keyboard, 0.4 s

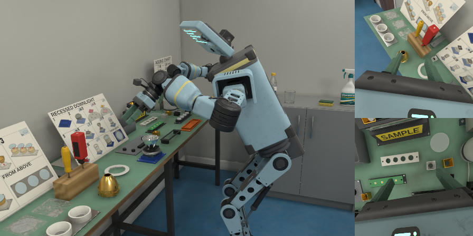R -109 502 2067, -37 92 11, 33 1 95, 110. L -213 371 1218, -70 65 -28, -37 0 93, 60. Base. Camera 647, -1 29 96, 100 3 0

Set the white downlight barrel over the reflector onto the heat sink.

R> d15 f10 w92 k5 e12 l7
